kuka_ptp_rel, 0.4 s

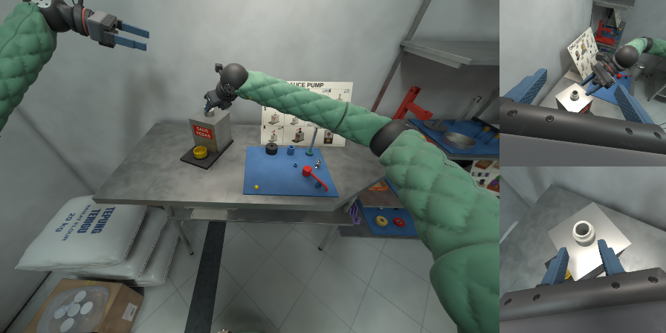R joints 81 20 -74 100 -125 65 37, 848 182 223, 54 51 -67, 69 -73 0, 48. L joints 68 60 -36 96 124 -67 136, 811 361 454, 33 -89 -32, -94 -31 -13, 110. Torso joints 636. Base. Camera 148 9 541, 74 2 -68, 4 -100 0

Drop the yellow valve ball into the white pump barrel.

R: PTP_REL {A1 -3.39, A2 6.57, A3 -1.52, A4 11.48, A5 -3.38, A6 0.76, A7 4.58}
R: GRIP(45.2)
L: PTP_REL {A1 -0.02, A2 -0.02, A3 0.03, A4 -0.19, A5 0.09, A6 -0.10, A7 -0.12}
